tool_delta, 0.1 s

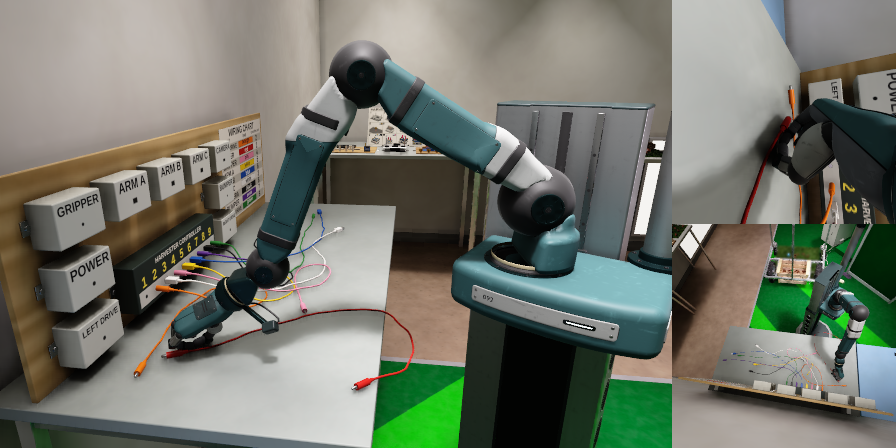R -283 489 762, -33 84 44, -86 -7 -50, 0, tips 17 39 106, 19 51 107, 6 44 68. Base. Camera 491, 0 31 95, 100 1 0

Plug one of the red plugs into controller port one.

R505502491500500499500t500502499i500499499m500500500 B500500500
